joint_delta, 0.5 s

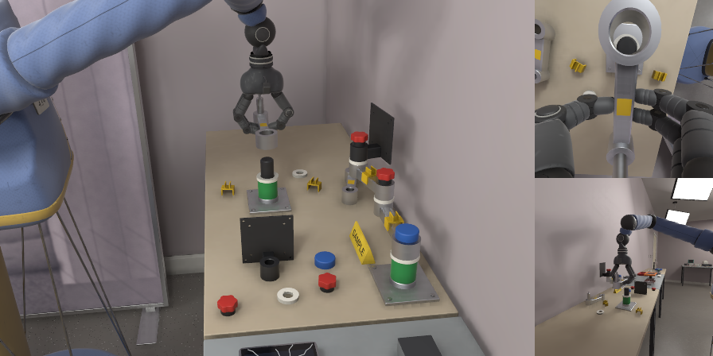R joints 118 19 -111 110 -71 21 4, 686 14 174, 0 0 -100, -100 9 0, 20, tips 0 -22 158, 15 21 160, -15 21 160. Torso joints 650. Base. Camera 447 -1354 712, 16 88 -44, 98 -19 -3

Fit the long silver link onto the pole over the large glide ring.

R480495496501510474510485t500511494i500490495m500489495 B500500500
